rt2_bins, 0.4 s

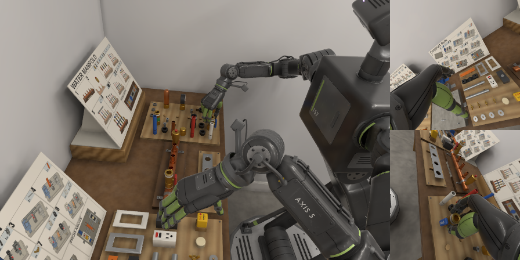R 367 -353 861, 0 0 -100, 73 68 0, 29, tips 15 24 124, 24 68 126, 7 68 126, -10 40 66, -22 39 59. L 519 298 1113, 0 0 -100, -100 0 0, 96, tips 15 12 123, 21 -106 124, 4 -106 125, -13 -107 122, -28 -104 102. Base. Camera 584 650 1635, -11 -76 -64, -99 8 8

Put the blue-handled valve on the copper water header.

0 128 128 128 128 128 128 233 127 128 128 128 121 127 128 127 128 128 128 128 128 128 128 128 128 128 128 128 128 0 128 128 128 128 128 128 128 128 128 128 128 128 128 128 128 128 128 128
